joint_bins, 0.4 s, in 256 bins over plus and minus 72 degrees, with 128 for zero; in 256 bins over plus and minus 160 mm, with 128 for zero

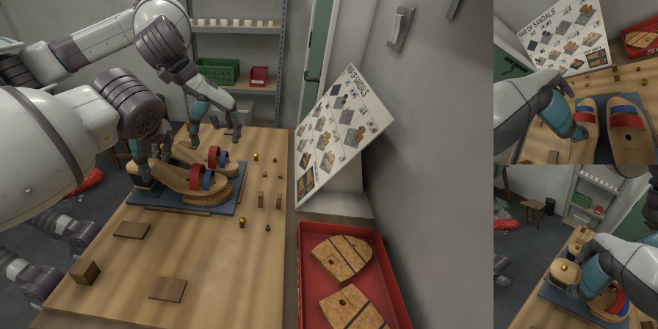R joints 134 39 -90 105 126 -65 -31, 628 20 106, -19 1 -98, -8 100 3, 51, tips 21 20 153, 28 92 154, 5 92 154. L joints 150 40 -104 109 77 -88 95, 759 128 134, -9 -5 -100, -88 -46 10, 58, tips 22 -5 154, 21 -111 155, 9 -54 93. Torso joints 285. Base. Camera 949 -414 463, -15 79 -59, 98 19 0

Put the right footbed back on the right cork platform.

128 128 128 127 126 129 127 78 128 128 128 128 128 128 128 128 128 128 128 128 128 128 128 128 107 128 123 128 128 134 127 128 128 128 128 128 128 128
